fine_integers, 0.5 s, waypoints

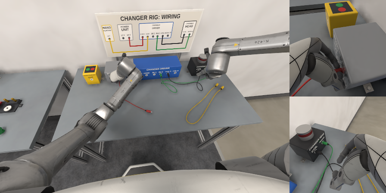R 610 -422 147, 51 19 -84, 12 -98 -15, 10, tips 17 32 122, 18 70 123, 7 47 80, -11 44 71. L 746 94 49, 52 -20 -83, 3 -97 25, 2, tips 17 -37 122, 19 -62 123, 7 -49 67, -11 -47 60. Base. Head -7 53. Camera 129 -11 627, 60 -7 -80, -12 -99 0
60974,-42235,14707,-28520,-1193,-8023,973,1663,3215,12236,1795,6960,12326,700,4656,7982,-1099,4352,7134,74554,9389,4870,27952,1407,7714,225,1750,-3720,12189,1939,-6227,12285,735,-4903,6746,-1112,-4719,5977,0,0,0,-1202,9229

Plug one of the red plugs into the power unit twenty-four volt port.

60948,-42162,14728,-28447,-1163,-8021,999,1649,3259,12185,1786,6885,12315,694,4694,7960,-1100,4387,7054,74615,9351,4748,27957,1415,7638,1229,1639,-3052,12180,1714,-7104,12285,735,-4703,7546,-1112,-4619,6477,-49,6,-7,-1195,9225
